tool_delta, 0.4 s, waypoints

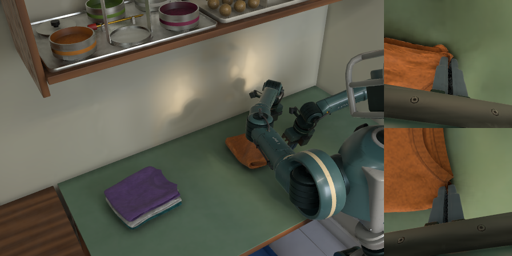R 331 1056 1271, -24 95 20, 86 11 50, 3. L 256 1055 1408, -7 99 11, 87 0 50, 3. Base. Camera 1075, -2 59 80, 100 4 0

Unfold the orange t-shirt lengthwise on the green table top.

R507486480496499499502 L503488478500500500502 B500500500
